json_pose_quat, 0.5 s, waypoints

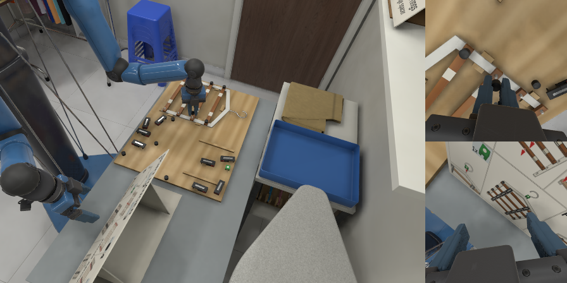R 366 -275 136, 33 29 -90, 75 -66 6, 94. L 480 266 68, 0 0 -100, -86 -51 0, 15. Base. Camera 770 -510 920, -14 60 -78, 94 33 8
{"right": {"position": [0.366, -0.275, 0.136], "rotation": [0.065, -0.885, -0.408, -0.214], "gripper": 0.094}, "left": {"position": [0.480, 0.266, 0.068], "rotation": [0.002, 0.868, -0.496, 0.001], "gripper": 0.015}, "base": [0.000, 0.000, 0.000]}

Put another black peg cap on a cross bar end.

{"right": {"position": [0.366, -0.275, 0.137]}, "left": {"position": [0.479, 0.266, 0.061], "rotation": [-0.003, 0.869, -0.495, 0.003], "gripper": 0.000}}
